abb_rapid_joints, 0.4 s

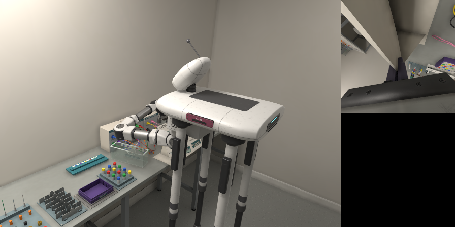R joints -23 84 76 116 64 64 -11, 514 -376 244, -41 -61 -67, 85 0 -53, 3. Torso joints 672. Base. Camera -481 1054 966, 55 -75 -35, -79 -61 6
MoveAbsJ [-23.2,83.6,76.4,115.9,64.0,64.5,-10.8], vmax, fine, tool0;
g_MoveTo 2.8;
Set_torso [672.5];
Set_base [0.0,0.0,0.0];

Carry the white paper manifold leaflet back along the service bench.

MoveAbsJ [-22.3,83.3,75.9,110.2,62.3,67.5,-6.4], vmax, fine, tool0;
g_MoveTo 0.4;
Set_base [0.0,-0.1,0.0];
